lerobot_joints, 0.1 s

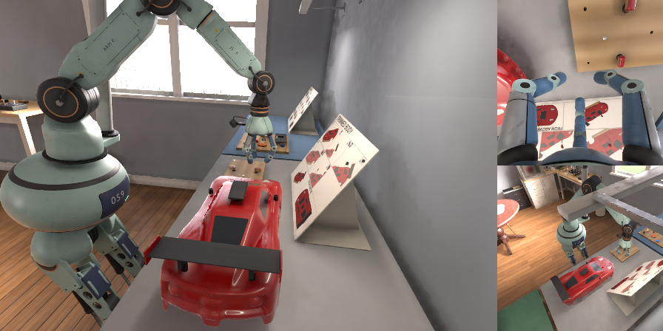R joints -19 33 94 -4 46 -32, 498 168 117, 1 -1 -100, 60 80 0, 49, tips 0 -32 146, 28 16 146, -29 16 147. Torso joints 287. Base. Camera 559 -661 432, -10 92 -38, 99 13 4
{"j1.pos": -18.7, "j2.pos": 32.8, "j3.pos": 93.9, "j4.pos": -4.3, "j5.pos": 46.3, "j6.pos": -31.6, "grip.pos": 35, "thumb_x.pos": 0.0, "thumb_y.pos": -32.5, "thumb_z.pos": 146.0, "index_x.pos": 28.1, "index_y.pos": 16.3, "index_z.pos": 146.5, "middle_x.pos": -28.7, "middle_y.pos": 16.4, "middle_z.pos": 146.9, "t1.pos": 286.9, "forward.pos": 0.0, "left.pos": 0.0, "turn_left.pos": 0.0}

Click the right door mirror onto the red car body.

{"j1.pos": -23.6, "j2.pos": 37.5, "j3.pos": 89.3, "j4.pos": -4.2, "j5.pos": 46.4, "j6.pos": -30.7, "grip.pos": 35, "thumb_x.pos": 0.0, "thumb_y.pos": -32.3, "thumb_z.pos": 146.1, "index_x.pos": 28.0, "index_y.pos": 16.1, "index_z.pos": 146.5, "middle_x.pos": -28.0, "middle_y.pos": 16.3, "middle_z.pos": 147.0, "t1.pos": 286.9, "forward.pos": 0.0, "left.pos": 0.0, "turn_left.pos": 0.0}
